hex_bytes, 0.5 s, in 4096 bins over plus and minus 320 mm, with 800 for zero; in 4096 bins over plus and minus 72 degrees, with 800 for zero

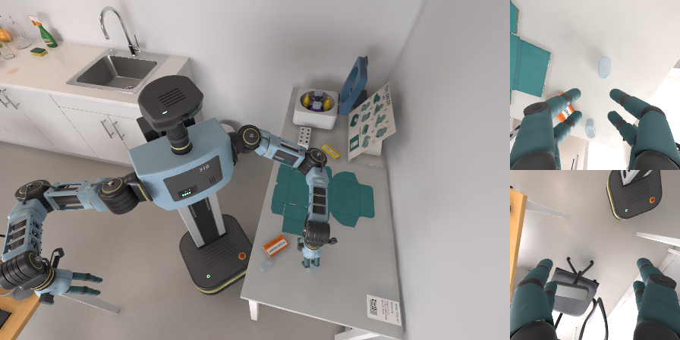R -561 823 173, 0 100 0, 98 0 19, 112, tips 19 -66 131, 19 66 131, -19 66 131, -19 -66 131. L 193 963 329, 0 100 0, 14 0 -99, 39, tips 18 28 131, 19 -27 131, -19 -27 131, -19 27 131. Base. Camera 1094, -1 79 61, 100 1 0

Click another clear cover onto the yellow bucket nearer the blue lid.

8008008008008008000008008008008008008008008008008008008008D58729B57F68017F2A5C800800800800800800800800800800800800800800800
